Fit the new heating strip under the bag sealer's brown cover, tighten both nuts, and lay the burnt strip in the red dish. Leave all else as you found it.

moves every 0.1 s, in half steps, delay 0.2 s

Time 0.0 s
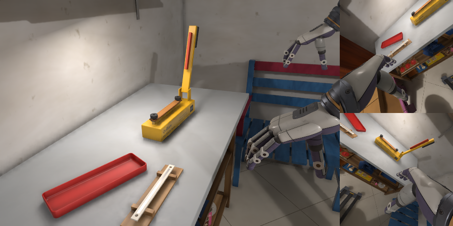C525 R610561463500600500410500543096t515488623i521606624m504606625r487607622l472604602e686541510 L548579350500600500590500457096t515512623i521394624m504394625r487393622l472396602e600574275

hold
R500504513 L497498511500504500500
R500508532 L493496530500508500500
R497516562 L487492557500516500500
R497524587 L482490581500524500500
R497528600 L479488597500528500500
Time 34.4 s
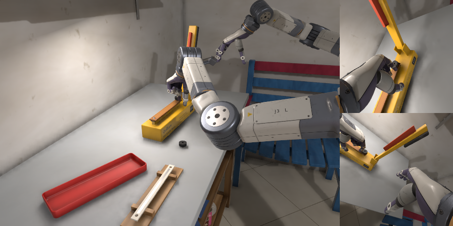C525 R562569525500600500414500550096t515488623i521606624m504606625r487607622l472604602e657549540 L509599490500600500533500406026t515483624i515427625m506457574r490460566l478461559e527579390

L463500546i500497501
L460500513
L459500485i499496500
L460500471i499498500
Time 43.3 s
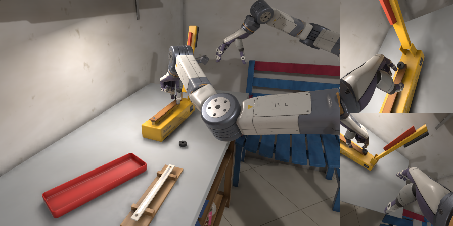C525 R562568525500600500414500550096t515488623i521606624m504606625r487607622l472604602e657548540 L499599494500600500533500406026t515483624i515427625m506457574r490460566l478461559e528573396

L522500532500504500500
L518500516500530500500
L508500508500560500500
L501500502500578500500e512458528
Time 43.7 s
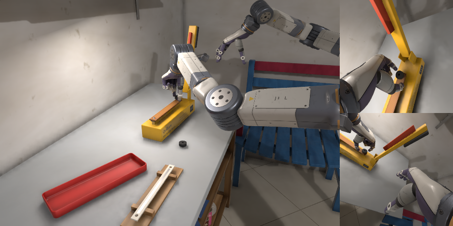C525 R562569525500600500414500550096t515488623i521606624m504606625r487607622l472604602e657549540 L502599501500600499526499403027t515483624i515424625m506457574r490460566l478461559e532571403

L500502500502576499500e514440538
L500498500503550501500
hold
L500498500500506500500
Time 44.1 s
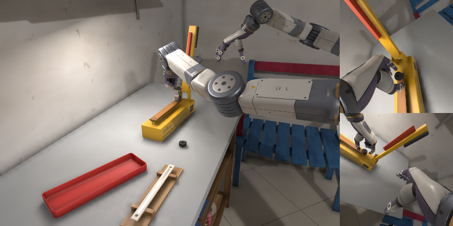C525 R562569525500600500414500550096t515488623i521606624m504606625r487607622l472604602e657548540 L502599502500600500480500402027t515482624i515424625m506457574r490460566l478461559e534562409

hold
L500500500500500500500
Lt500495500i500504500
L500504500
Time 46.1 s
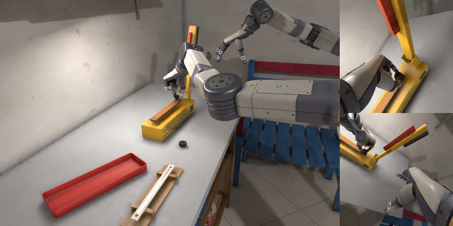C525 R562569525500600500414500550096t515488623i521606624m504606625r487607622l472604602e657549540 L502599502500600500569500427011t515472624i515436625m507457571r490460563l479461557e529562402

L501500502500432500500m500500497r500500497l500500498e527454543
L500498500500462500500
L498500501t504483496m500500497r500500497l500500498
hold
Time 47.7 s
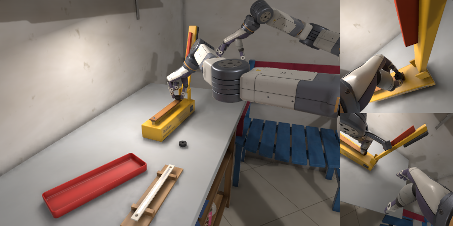C525 R562569525500600500414500550096t515488623i521606624m504606625r487607622l472604602e657549540 L502599501500600500594500465011t515472625i515436625m507455562r490457556l478458551e534555409

Lt501488497i501510497
L499500503t500497499i500503499
Lt500501500i500499500
L499498503t500503500i500497500
L499498503500510500500t501505500i500494500m500500501
L501498502500544500500t501507499i500491500m500501505r500500503l500501501
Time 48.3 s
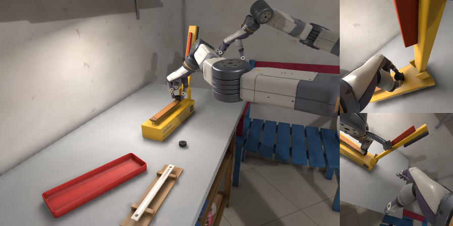C525 R562569525500600500414500550096t515488623i521606624m504606625r487607622l472604602e657549540 L502599502500600500594500465015t514475625i515434625m507455562r490457556l478458551e534555410

L500500500499580498500i500494500m500501506r500501504l501502505
L499498498501600497500t500502499m500500506r500502507l500502504
L499498498502602499500m499500506l501502506e474518454
L500500500502600499500m499500505r500500503e486508478
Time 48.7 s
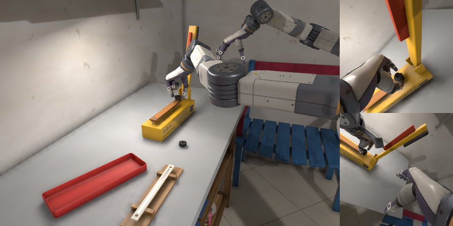C525 R562569525500600500414500550096t515488623i521606624m504606625r487607622l472604602e657549540 L502598502501600499570499428024t515481624i515427625m507456568r490458560l478460555e529557402

L500500500502596499500m500501504r500500502l501500504e498498494
L501498502502590499500i500501500m500500502r500500502l500500502
L498498501501588502500i500501500m500500502
L500502500501574502500m500500501r500501501
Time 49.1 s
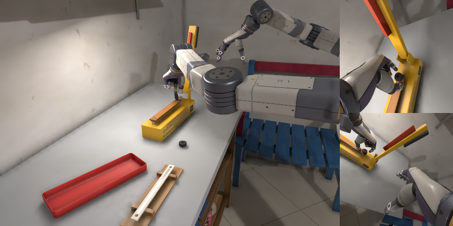C525 R562569525500600500414500550096t515488623i521606624m504606625r487607622l472604602e657549540 L502598502501600500513500401023t515480624i515426625m506456573r490459564l479461559e528558401

L503502501502544499500r500501501
L502500499500518500500
hold
hold
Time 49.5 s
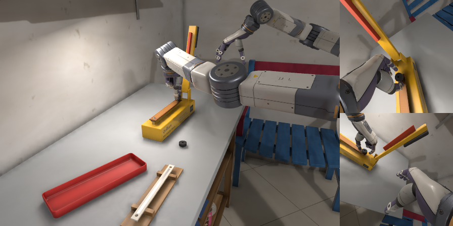C525 R562569525500600500414500550096t515488623i521606624m504606625r487607622l472604602e657549540 L502599502501600500478500402023t515480624i515427625m506456574r490460566l479461559e534558409

L500502500t500497500i500503500e498496496
L501504502t500496501i500505500e498494496
Le499494498
L500502500t500496500i500505500
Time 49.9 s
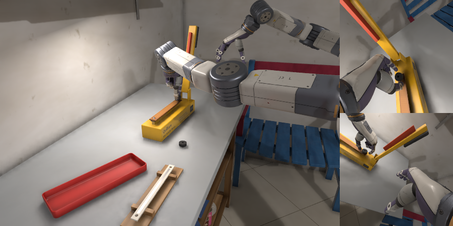C525 R562569525500600500414500550096t515488623i521606624m504606625r487607622l472604602e657549540 L502599502500600500478500402020t515478624i515429625m506456574r490460566l479461559e534557409

Lt500495500i500505500
Lt500497500i500505500
Lt499500500i500505500
L500500500500494500500t500498500i500501500
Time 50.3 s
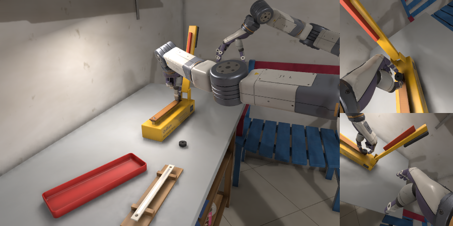C525 R562569525500600500414500550096t515488623i521606624m504606625r487607622l472604602e657549540 L502599502500600500478500402015t515475625i515434626m506456574r490460566l479461559e534556409

L498500501500468500500t500492498i500506498m500500499
L497502499500438500500t501485497i501510497m500500497r500500497l501500498
L499502498500420500500t502482496i502513496
L502500499502418499500m500500497l501499497e476474464
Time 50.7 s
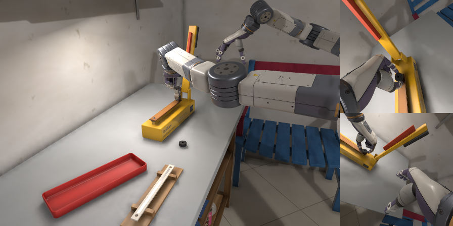C525 R562569525500600500414500550096t515488623i521606624m504606625r487607622l472604602e657549540 L502599502500600499498499400013t514474625i515437625m506456573r490460565l479461559e530557403

L503500501502416499500i502514496m500500497r500500497l501500497
L501500502500414500500t504485496m500500497
L501500502500414500500m500500497r500500497l500500498
L501500502500414500500t505485496m500500497r500500497l500500498
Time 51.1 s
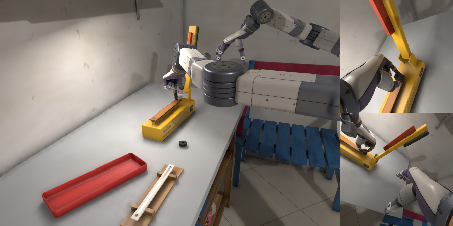C525 R562569525500600500414500550096t515488623i521606624m504606625r487607622l472604602e657549540 L502599502500600500552500415011t513473624i515437625m506456569r490460561l480461555e527552399

L501500502500414500500e533478547
L501500502500420500500m500500497r500499497l500499498
L502500504500446500500
Lt505484496i502513496m500500497
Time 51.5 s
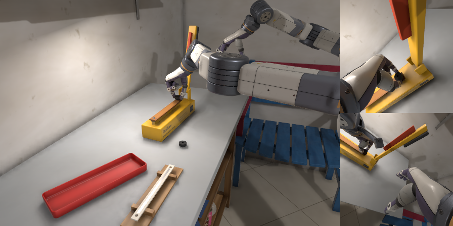C525 R562568525500600500414500550096t515488623i521606624m504606625r487607622l472604602e657548540 L502599502500600500589500455011t513473624i515437625m507456566r491460558l479461553e532548407

L501500502499494498500t506484496m500499498r499499499l500499499
hold
hold
Lr500499499l500499499
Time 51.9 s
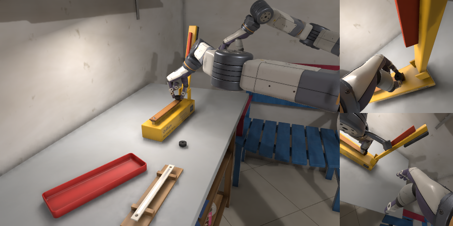C525 R562568525500600500414500550096t515488623i521606624m504606625r487607622l472604602e657549540 L502599502500600500594500465012t514473624i515437625m507455563r490459557l479459552e534548409

L502496504
L502492504
L502490504
L501500502500500500500
hold
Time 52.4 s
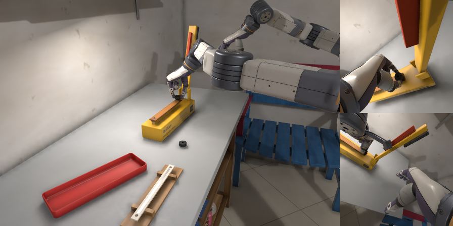C525 R562569525500600500414500550096t515488623i521606624m504606625r487607622l472604602e657549540 L502599502500600500594500465012t513473625i515437625m507455563r490458556l478458551e534548409

hold
Lt506484496r500499500
hold
hold
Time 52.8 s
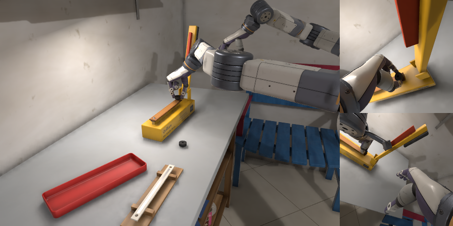C525 R562568525500600500414500550096t515488623i521606624m504606625r487607622l472604602e657548540 L502599502499600500594501465012t514473625i515437625m507455563r490458556l478458551e534548409

L502502504499500498500t504488497i501510497
Lt501496499i500503499
Lt500501500i500499500
L503500503501506497500t500503500i500497500
